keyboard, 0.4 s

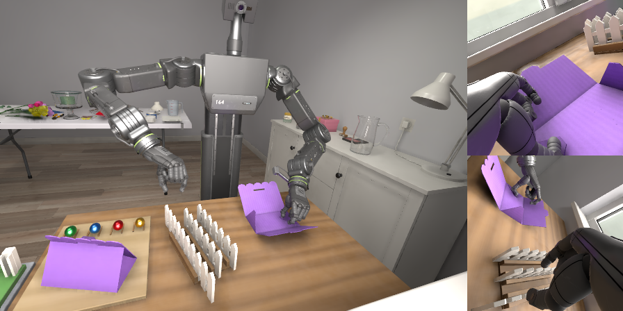R -138 293 511, 12 97 -21, 98 -15 -14, 19, tips 13 17 104, 13 61 105, 5 36 62, -8 34 55, -18 33 50. L 186 409 554, -34 89 -30, -6 30 95, 31, tips 13 -9 91, 13 -69 91, 5 -37 62, -9 -33 56, -18 -33 50. Base. Camera 424, 2 35 94, 100 -7 0

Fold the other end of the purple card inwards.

R> a58 f25 s5 k7 q12 j7 z2
